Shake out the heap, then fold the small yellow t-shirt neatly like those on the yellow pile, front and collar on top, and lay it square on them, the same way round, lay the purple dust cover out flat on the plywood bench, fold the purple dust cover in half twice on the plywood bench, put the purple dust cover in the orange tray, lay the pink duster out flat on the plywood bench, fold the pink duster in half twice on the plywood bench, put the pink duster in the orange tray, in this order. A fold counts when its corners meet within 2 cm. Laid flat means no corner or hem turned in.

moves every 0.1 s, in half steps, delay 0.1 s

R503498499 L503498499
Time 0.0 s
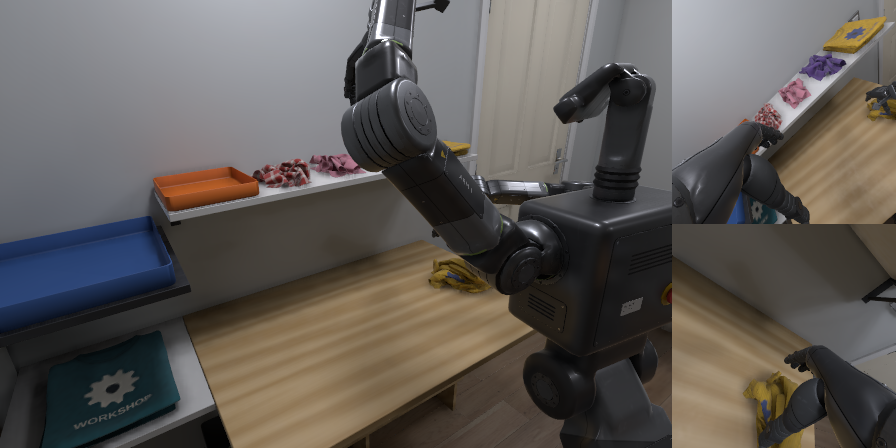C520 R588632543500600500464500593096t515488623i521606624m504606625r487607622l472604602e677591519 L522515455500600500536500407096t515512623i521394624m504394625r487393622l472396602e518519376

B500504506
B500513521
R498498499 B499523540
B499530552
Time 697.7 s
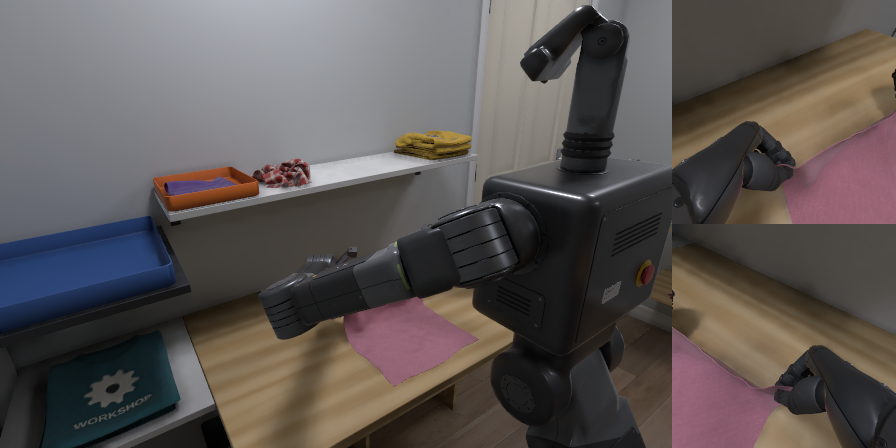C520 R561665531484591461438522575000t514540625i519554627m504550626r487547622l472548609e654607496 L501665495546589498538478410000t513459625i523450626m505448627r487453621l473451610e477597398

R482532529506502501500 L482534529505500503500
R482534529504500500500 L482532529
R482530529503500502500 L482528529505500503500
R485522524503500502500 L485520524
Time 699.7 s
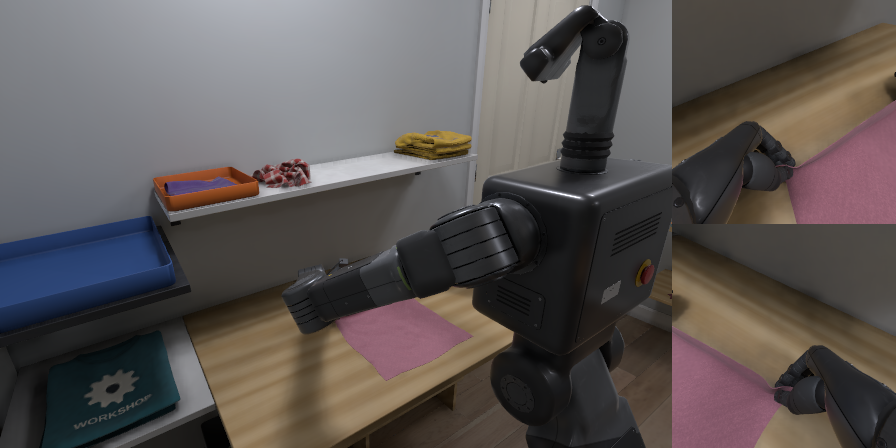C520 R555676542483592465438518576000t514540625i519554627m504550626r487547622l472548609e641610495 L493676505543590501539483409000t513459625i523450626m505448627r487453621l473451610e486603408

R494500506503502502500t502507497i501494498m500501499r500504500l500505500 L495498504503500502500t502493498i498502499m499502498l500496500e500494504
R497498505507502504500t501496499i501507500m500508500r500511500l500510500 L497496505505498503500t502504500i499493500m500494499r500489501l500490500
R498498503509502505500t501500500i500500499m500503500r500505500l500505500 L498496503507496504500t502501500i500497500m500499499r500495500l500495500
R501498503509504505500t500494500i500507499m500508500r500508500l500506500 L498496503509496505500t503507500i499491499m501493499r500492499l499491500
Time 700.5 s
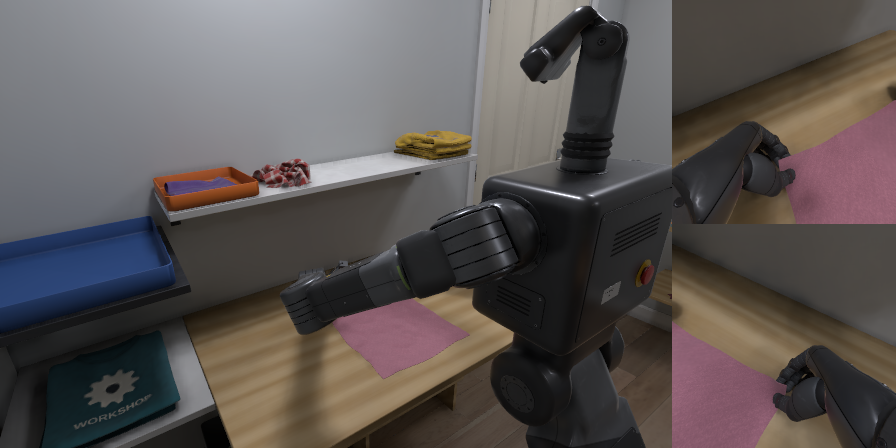C520 R553676545477593473440508580010t515535624i521559625m504559625r487559621l472561609e642611494 L491676507539592510542492410009t515465624i521441626m504441625r487442621l472440610e485603407

R498496503509504505500t500498500i500502500m500502500r500502500l500503500 L499496502508496502500t500502500i500498500m500498500r500498500l500498500
R499496502509504505500t500493500i500507500m500507500r500507500l500508500 L499496502509496505500t500507500i500494500m500493500r500493500l500493500
R499496502506502506500t500489500i500511500m500511500r500511500l500511500 L499498502509496505500t500510500i500490500m500490500r500490500l500490500
R499496502505502503500t500489500i500511500m500511500r500511500l500511500 L499496502t500512500i500489500m500489500r500489500l501489500
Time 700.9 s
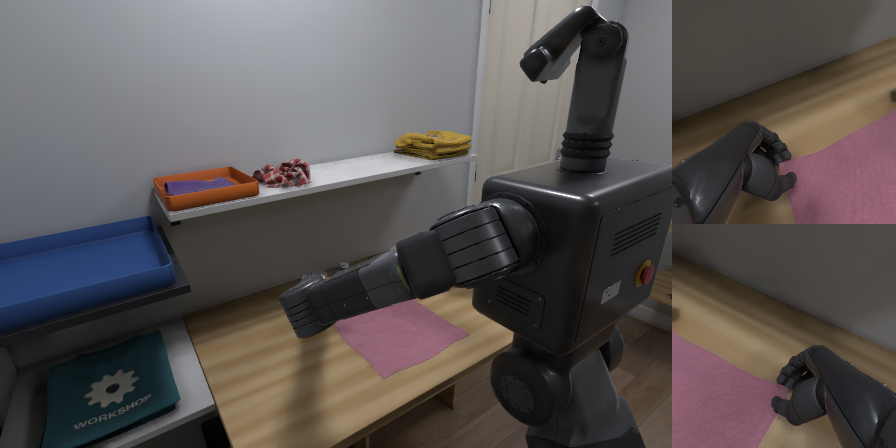C520 R552676546473594478442502581020t515530624i521564625m504564625r487565621l472567609e643612493 L490676508536592516545498411019t515470624i521436625m504436625r487436621l472434610e484603405

R502498501 Li500492500l500492499
hold
Lr500499500
hold
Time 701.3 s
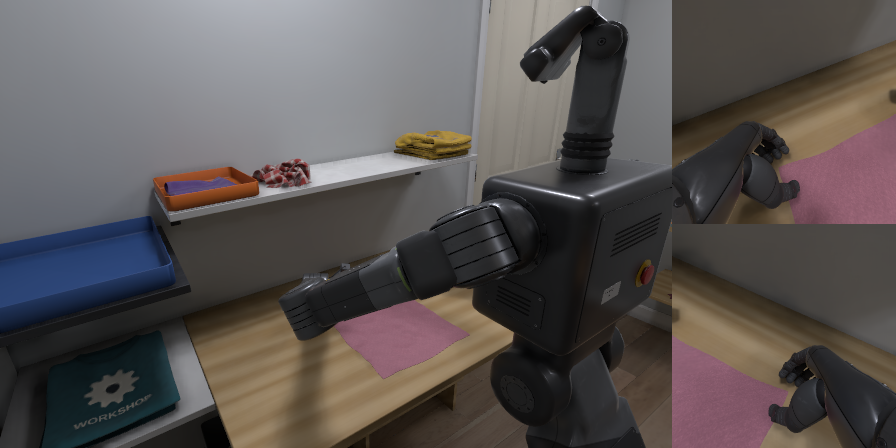C520 R552676546471594481443499582041t515519624i521575625m504575625r487576621l472578609e644613493 L490675509535592519546500411041t515481624i521425625m504425625r487425621l472423609e484604404

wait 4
L502498497
hold
hold
hold
R499488497502500497500 L503486499498500503500
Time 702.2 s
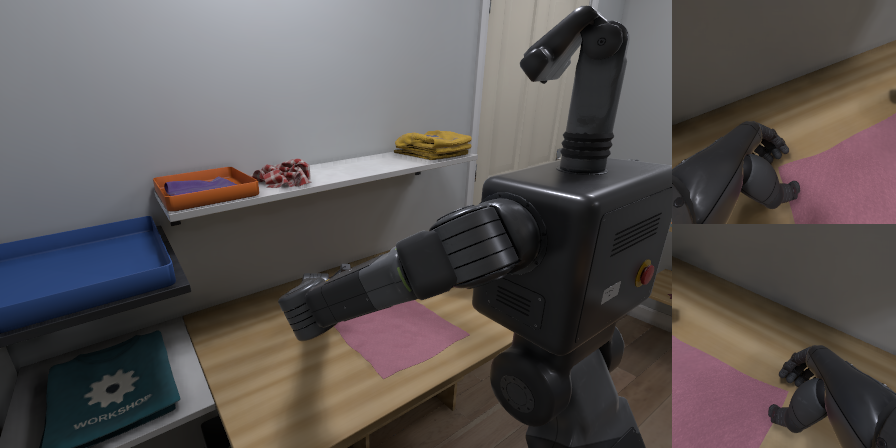C520 R552676546472594481443499582042t515519624i521575625m504575625r487576621l472578609e644613493 L490676509535592518546500411042t515482624i521425625m504425625r487424621l472422609e484604404

R499476497504498493500t500503500i500497500m500497500r500497500l500498500 L503476499495502509500t500496500i500503500m500502500r500503500l500504500
R498464496509498489500t500504500i500499500m500499500r500496500l500496500e502482513 L503464499493504515500i500502500m500501500r500504500
R499464495510498487500t501509499i500496500m500498500 L503462499492504516500t500491499i500504500m500502500r500503500
R497464493511496486500t500501500i500499500 L504462500493504519500t500499500i500501500m500500501
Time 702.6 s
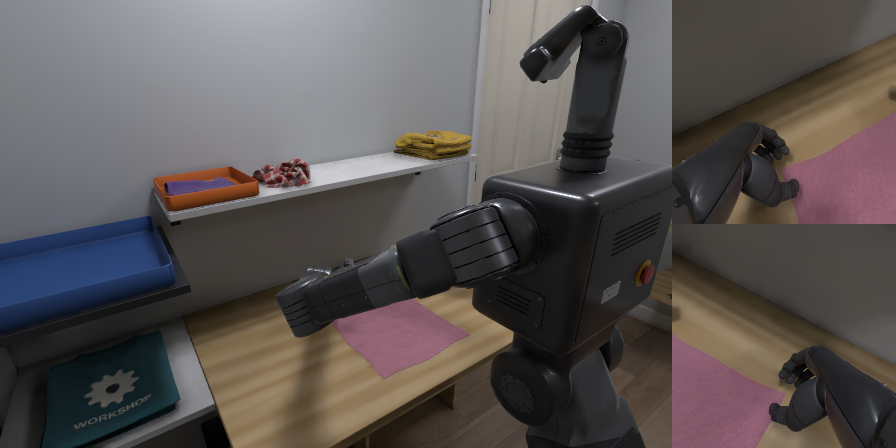C520 R552671546477596484442499581037t515522624i521573625m504574625r487573621l472575609e644611494 L490671509529595515544500410037t515479624i521427625m504426625r487427621l472425609e483602404

R498468492511496486500t500506499i500496500m500497500 L505468499492504521500t500494499i500504500m500502500
R497470493510496487500t500497500i500499500m500498500 L505472499492504521500t500502500i500501500
R497472493510496487500 L507474500491504518500
R497478493510496487500i500501500 L511476502491504518500i500499500
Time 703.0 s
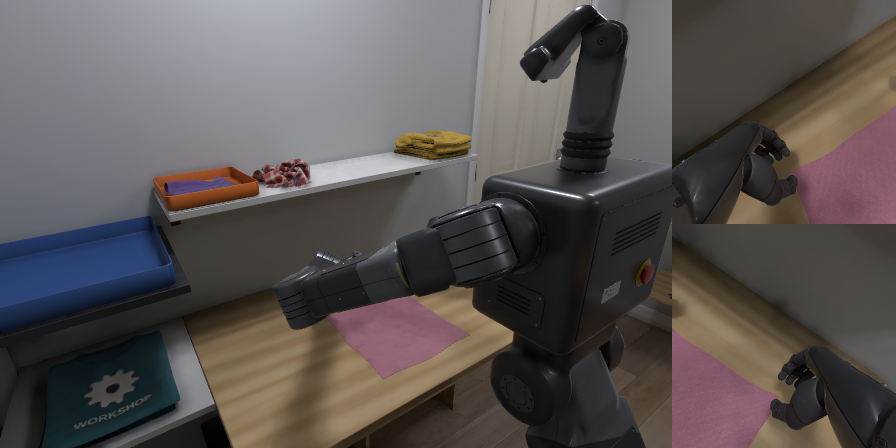C520 R551665545487599491440499580031t515525624i521570625m504571625r487572621l472574609e644609496 L490665509515598509542502409031t515475624i521430625m504428625r487428621l472426609e482599406

R495482492512496488500 L512482500493504519500
R497486493511496490500 L507486500495502516500
R499492495507498493500 L505492499495502511500
hold
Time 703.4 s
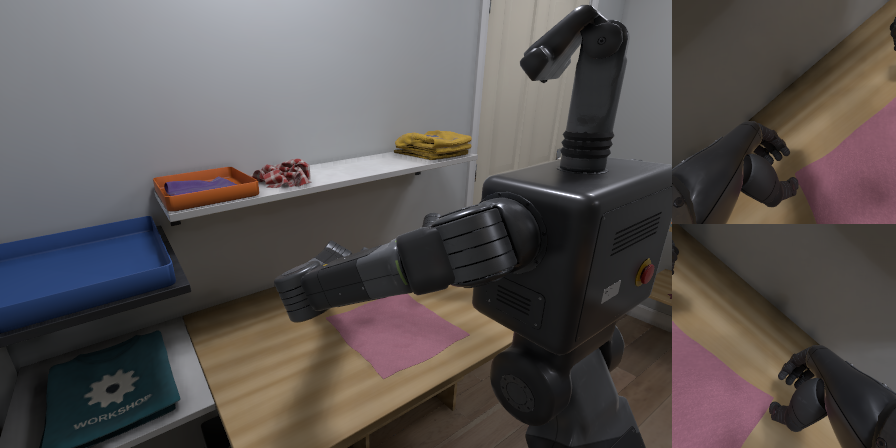C520 R551662545495600498437498578034t515522624i521571625m504571625r487572621l472574609e643607497 L491662509504600504540502408033t515477624i521429625m504428625r487428621l472426609e482597408

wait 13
R501496498
hold
hold
hold
R499508497501500498500 L501508498
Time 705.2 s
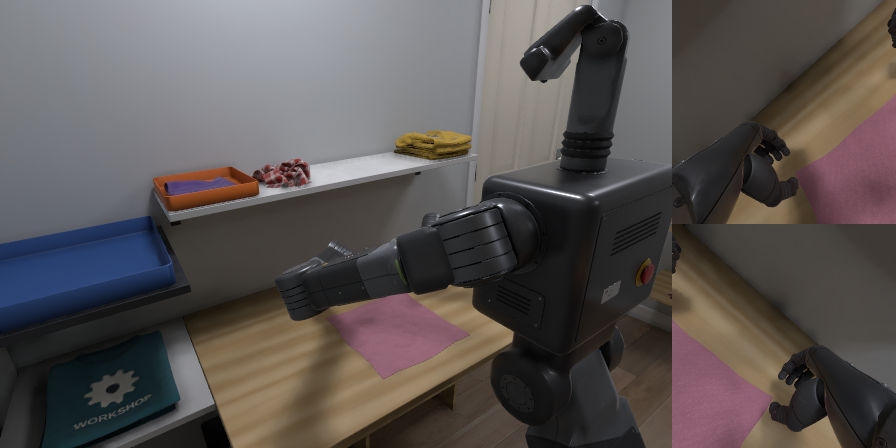C520 R551662545495600499437498578034t515522624i521571625m504571625r487572621l472574609e642607497 L492662509503600503539502408034t515477624i521429625m504428625r487428621l472426609e482596409

R498520496 L503518499499500502500
R496532495502498497500 L502532501e512508512
R497538498 L501538503501500503500
R495542497504500498500 L501544503500500504500
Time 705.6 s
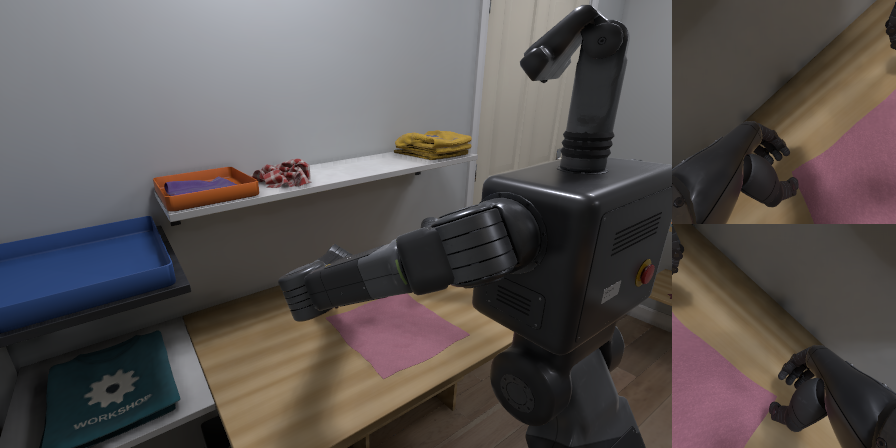C520 R550667544497600500437499577034t515522624i521571625m504571625r487572621l472574609e641608496 L491667509502600502539501408034t515477624i521429625m504428625r487428621l472426609e484598410

R495542497504500498500 L503542502
R497534498 L501534503498500503500
R497522498501500498500 L502522501
R499510497 L500510500
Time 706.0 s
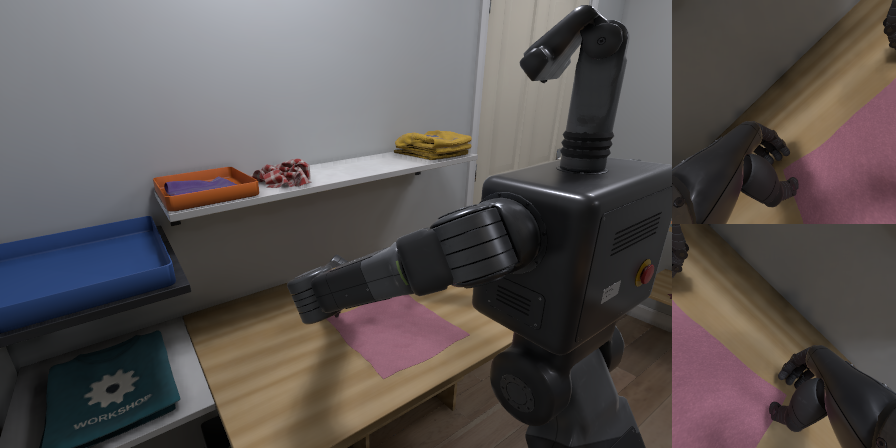C520 R549675544499600501437498577034t515522624i521571625m504571625r487572621l472574609e637611494 L492675510500600501539501408034t515477624i521429625m504428625r487428621l472426609e488601413

L501502498
R501498498
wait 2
R501502498 L501502498
R501510498 L501510498
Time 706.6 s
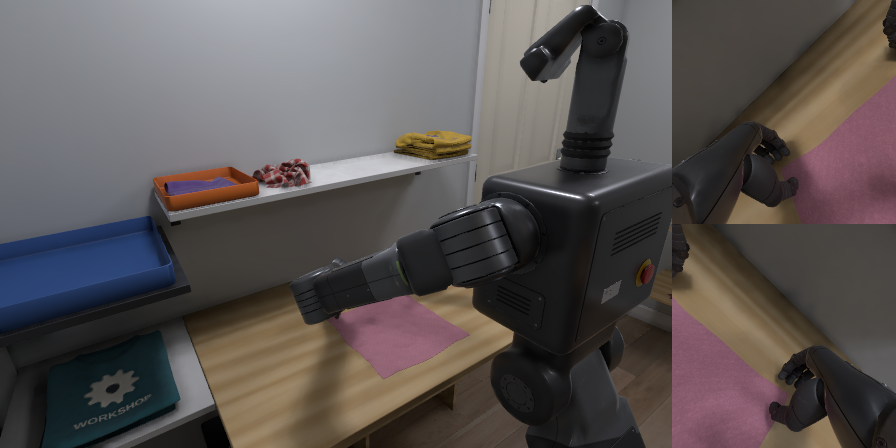C520 R549676544499600501437498577034t515522624i521571625m504571625r487572621l472574609e636612494 L492676510499600501539501408034t515477624i521429625m504428625r487428621l472426609e488602413

R501518498 L501516498
R501518498 L501518498
R501516498 L501516498
R501512498 L499512497
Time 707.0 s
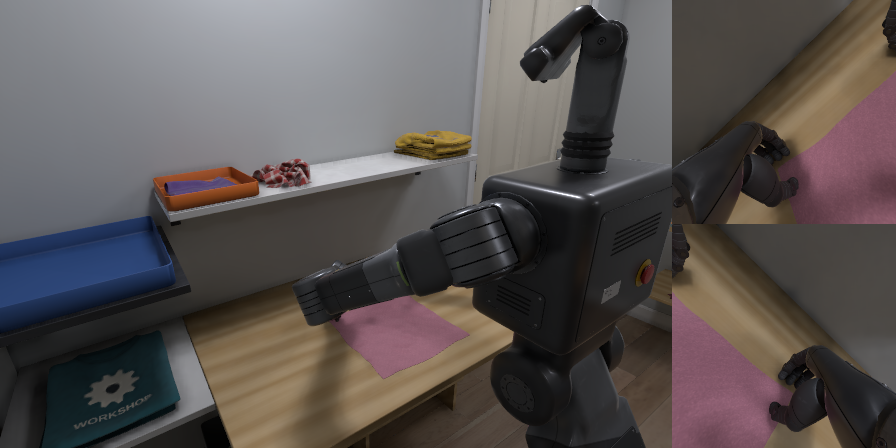C520 R549679544499600501437499577034t515522624i521571625m504571625r487572621l472574609e635613493 L492679510499600501539501408034t515477624i521429625m504428625r487428621l472426609e490603414

Rt500501501
R503510499 Lt500501501
hold
R503510499 L499508497
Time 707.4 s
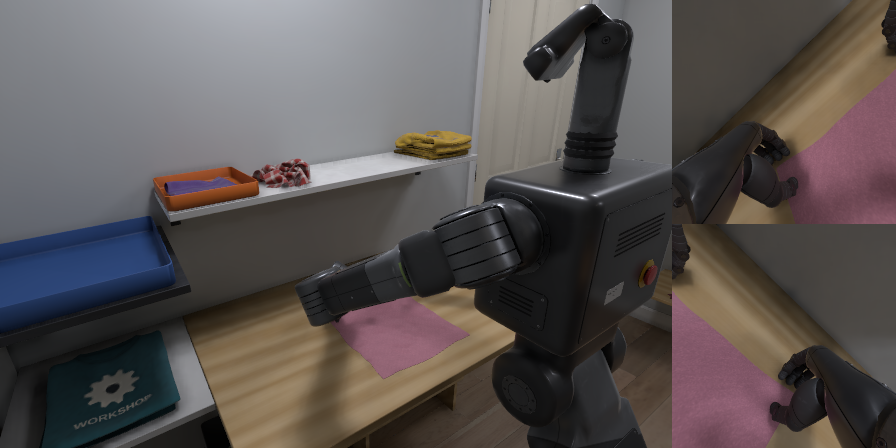C520 R549679544499600501437498577034t514522624i521571625m504571625r487572621l472574609e634613493 L492679510500600501539501408033t515477624i521429625m504428625r487428621l472426609e490603414

R503510499
Rt501501500
hold
Rt502501500 Lt501502501
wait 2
R503508499501500498500
R503508499499500497500 L499510497498500499500
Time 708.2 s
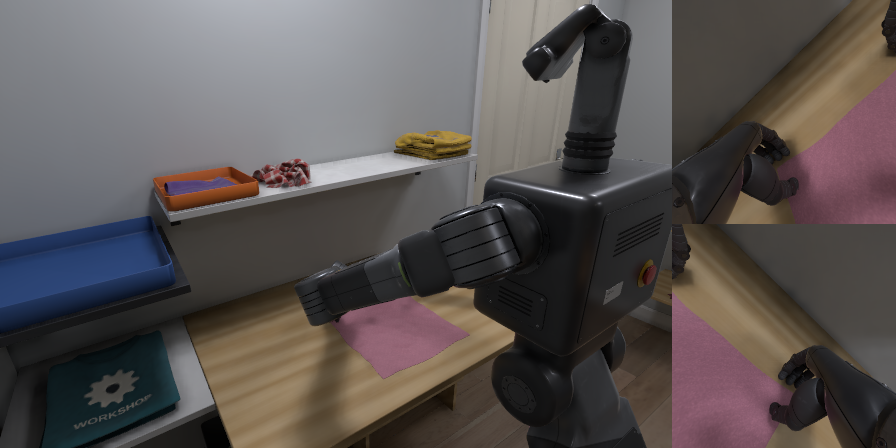C520 R549679544499600501437499577035t515522624i521571625m504571625r487572621l472574609e634613493 L492679510500600501539501408034t515477625i521429625m504428625r487428621l472426609e490603414

R503508499498500496500 L499508497496500500500t501502500
R503508499497500498500 L499508497496500500500
hold
Rt501502500 L500506496498500499500t500502500
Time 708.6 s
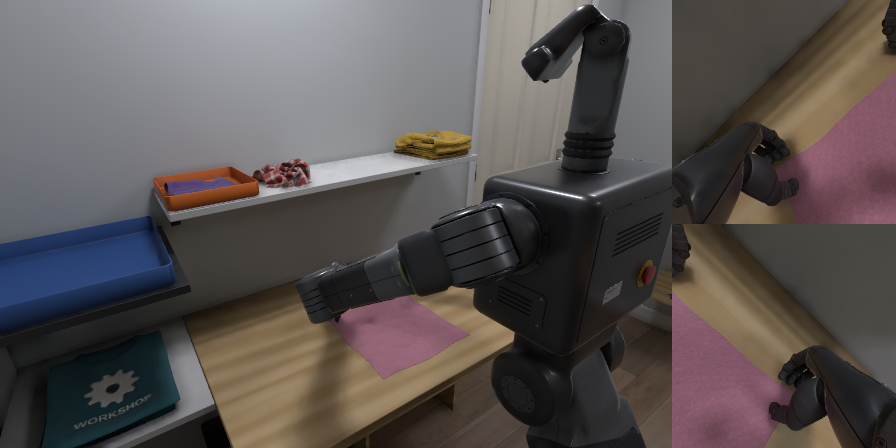C520 R549679544501600499437501577035t515522624i521571625m504571625r487572621l472574609e633612493 L492679511500600499539499408034t515478625i521429625m504428625r487428621l472426609e491603415

Li500499500
hold
Lt500501500
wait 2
Rt500503500r500495500l500495500 L501506494t500499500r500504500l500504500
R503506495499500497500t500508499i500497500m500498500r500494500l500494500 Lt500493499i500503500m500502500r500506500l500506500
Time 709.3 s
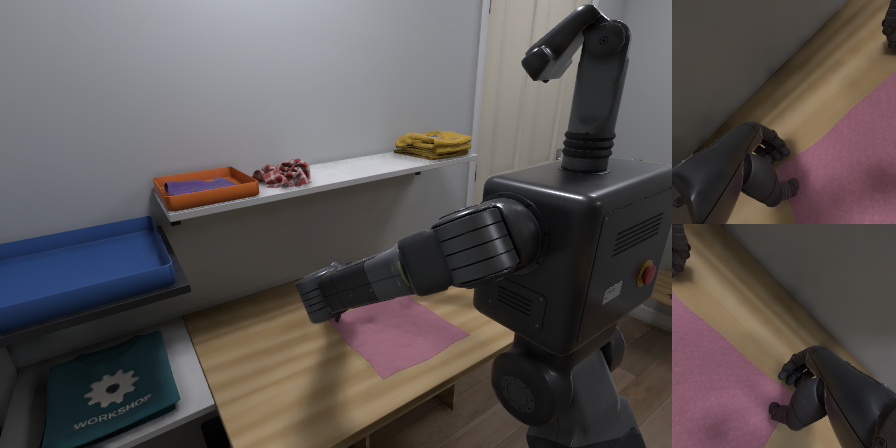C520 R549679544501600499437501577035t515522624i521571625m504571625r487572621l472574609e633612493 L492679511501600499539499408035t515478624i521429625m504428625r487428621l472426609e491603415

R506506494t501513497i500494499m500497499 L502508492t501488498i500505499m500503499r500505500
R506508494t501517496i500491498m500495499r500497500l500497500 L504508490t501483496i500509498m500504499
R508508491t501510497r500498500l500498500 L505508489t501489497m500503499r500502500l500502500
R508506491t500508498i500493499m500496499r500498500l500498500 L505506489t501491498i500508499m500504500r500502500l500502500
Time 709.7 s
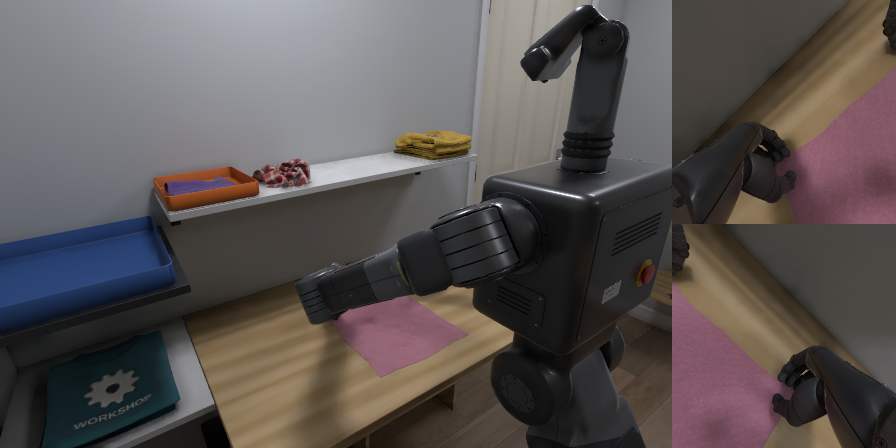C520 R549680544501600499437502577016t516536622i521566624m504567624r487566621l472568609e633612493 L492680510501600499539499408018t516465622i521433624m504432624r487434621l472432609e490603415

R508504491t500502500m500497500r500497500l500497500 L505504489t500495499i500505500m500504500r500503500l500503500
R507504493t500504500i500496500m500497500 L505504489t500496499i500504500
R507504493t500501500i500498500r500497500l500497500 L504506490t500496499i500504499m500504500r500503500l500503500
R507504493t500504499i500496500m500497500r500497500l500497500 L504506490t500496499i500505499r500503500l500503500
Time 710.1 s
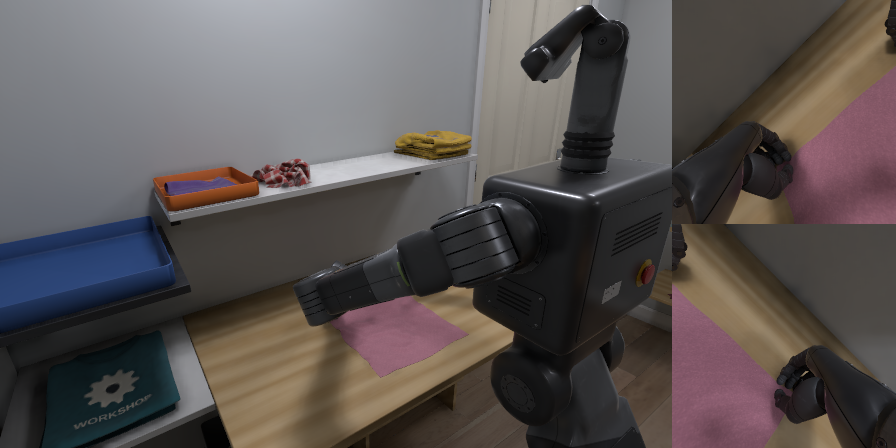C520 R550680543501600499437502577007t516541621i521561624m504564624r487563621l472565609e635612493 L492680509501600499539499408006t516459620i521439624m504436624r487437621l472435609e490603414

Rt500504499i500496499m500497500r500497500l500497500 L504508490m500503500r500503500l500503500
R506504494t500504499i500495499m500497500 Lr500503500
Rt500504499i500496499m500497500r500498500l500498500 Lt500498500i500502500m500503500l501502500
Rt500502500r500498500l500498500 Lr500502500l501502500
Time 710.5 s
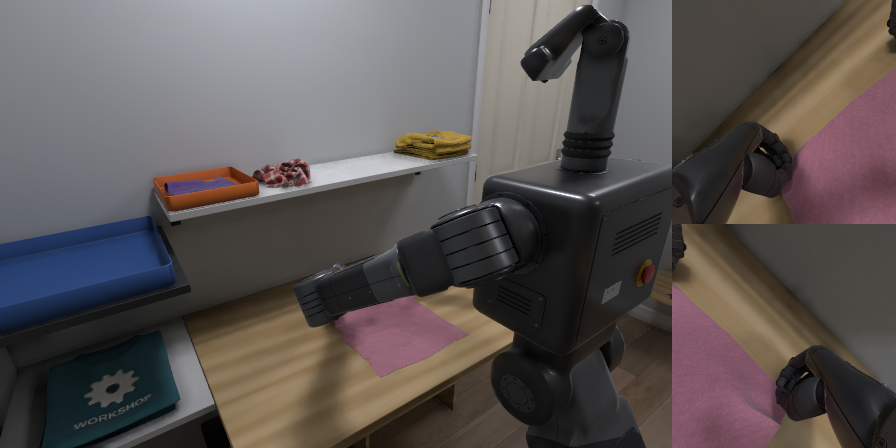C520 R550680542502600499437502577000t516544620i521557623m504560624r487559621l472562609e635613493 L493680509500600499539499408000t516456620i521443623m504439623r487440621l472438609e490604413

Rr500498500l500498500 Lt500498500i500503500
Rt499487504i500505502m500502502r500503500l500503500 Lm500502501r500502500l500502500
Ri500506503m500503502r500504500 Lt500500501i500502500r500502500l500502500
Ri500507503m500504502 Lt500502501i500501500m500501500r500502500l500502500
Rt499493502m500504502 Lt499504502i500500501m500500501r500502500l500502500
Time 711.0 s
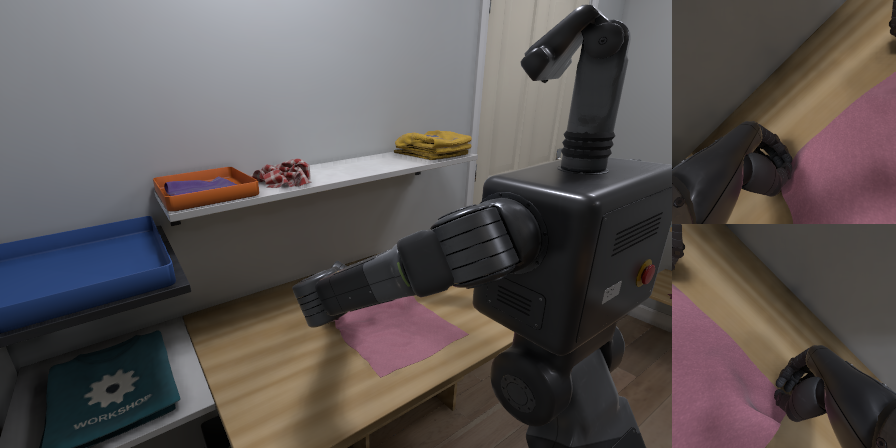C520 R550680542502600499437502577006t516538623i521558624m504559624r487560621l472562609e635613493 L493680509501600499539499408000t516455620i521443624m504442624r487443621l473441609e490604413

Rt499495502i500507502 Lr500502500
Rt499495502 Lt499505502i500499501m500499501
R503504499i500506502 L501506494r500502500l500502500
R505500499t499494501i500507501m500504501r500502500l500502500 L501502494t500503501
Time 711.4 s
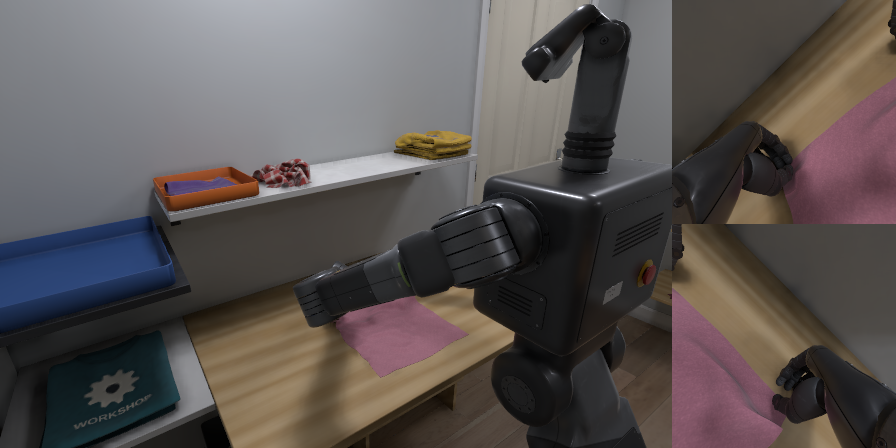C520 R550679542502600499437502577013t515533624i521561625m504561626r487562622l472564609e635613493 L493680509501600499539499408001t515459622i521444624m504442624r487445621l473442609e490604413

R505494499t500488500i500513500m500510500r500507500l500507500 L501494494t500505501i500497501m500497501r500497500l499498501
R505486499t500485500i500516500m500512500r500510500l500510500 L500488496t500511502i500491501m500492501r500491500l499491501
R501480498501502503500t500488499i500513499m500508499 L499480497t500515501i500487500m500488500r500486500l498485501
R501476498502502504500t500498499i500501499m500502499r500504500 L499476497502500501500t500513501i500489500m500490500r500490500l500487500
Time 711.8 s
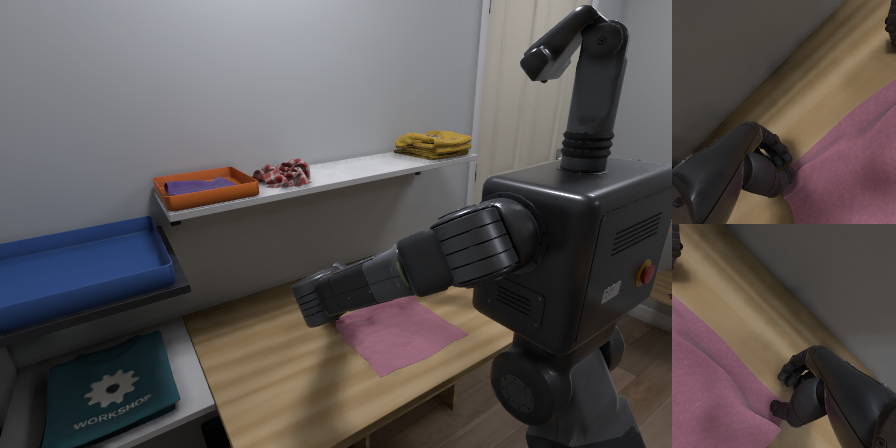C520 R551679542502600499437503577034t515523625i521573626m504570626r487568622l472570609e636612493 L493679508501600498539498408010t515465624i521440625m504439625r487443621l472441610e489603413

R501480498502500504500t500503499i500495499m500498499 L501480498503500502500r500490500l501492499
R501484498502500504500t500504500i500494500m500498500 L501484498l502496499
Rt500503500
Lr500499500
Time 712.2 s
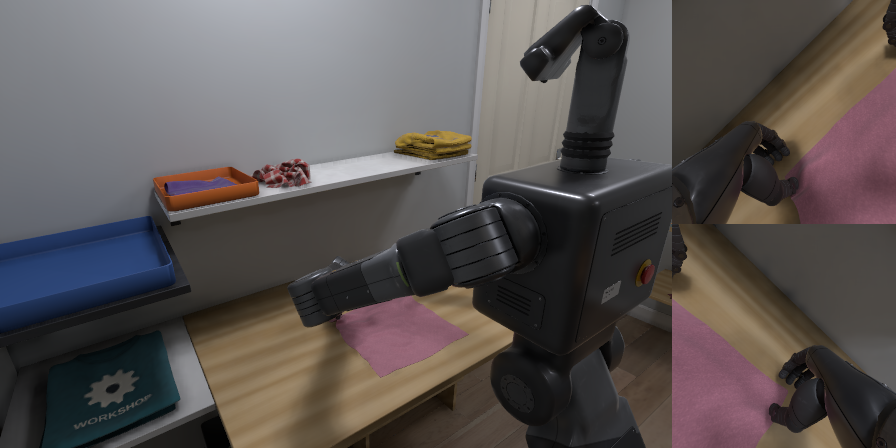C520 R551675542499600500437500578037t515521624i521573625m504572625r487572622l472574609e638612494 L493675508500600500539500408033t515477625i521429625m504429625r487429622l472428609e488602412

Ll500499500
R501498498
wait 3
R499500502 L501500503502500501500
R496504502503500499500 L500502507
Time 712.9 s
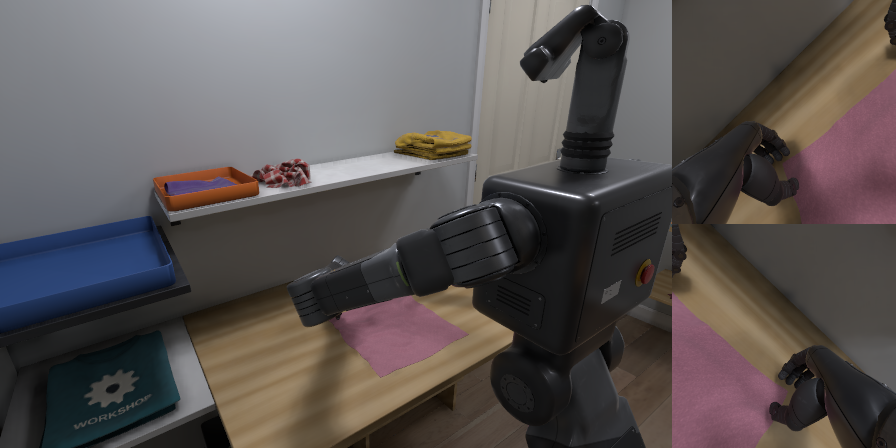C520 R551675542499600500437499578035t515522624i521572625m504571625r487572622l472574609e639612494 L492675508500600500539500408034t515478625i521429625m504429625r487428622l473426609e487602412

R495506504 L499504509503500499500
R495506504 L499502509504500500500
hold
L502498501
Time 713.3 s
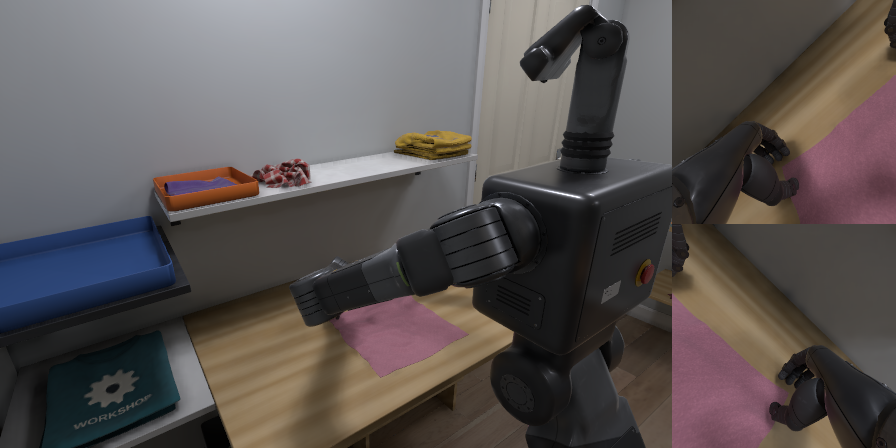C520 R550676544499600501437499578035t515522624i521572625m504571625r487572622l472574609e637612493 L492676510500600501539501408034t515478625i521429625m504429625r487428622l473426609e489603413

hold
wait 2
R501502498 L501504498
R501510498 L501510498
R501516498 L501516498
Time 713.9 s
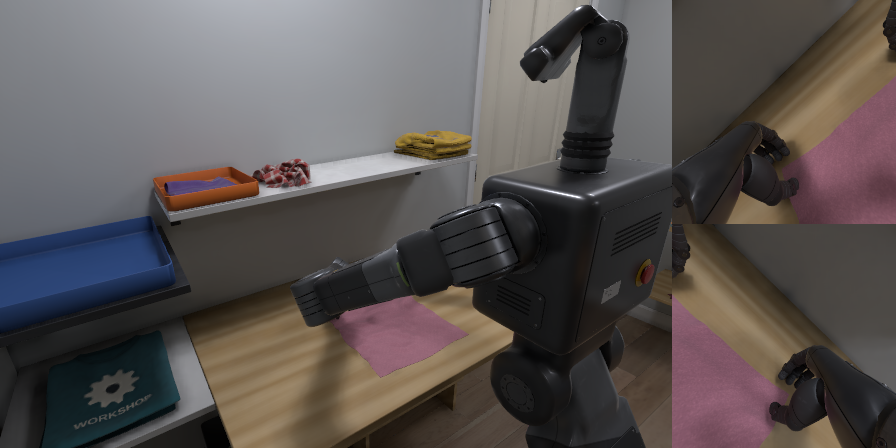C520 R549676544499600501437499578035t515522624i521572625m504571625r487572622l472574609e636612493 L492676511499600502539502408034t515478625i521429625m504429625r487428622l473426609e489603413

R501518498 L501518498
R501518498 L501516498
R501512498 L499512497
R503512499
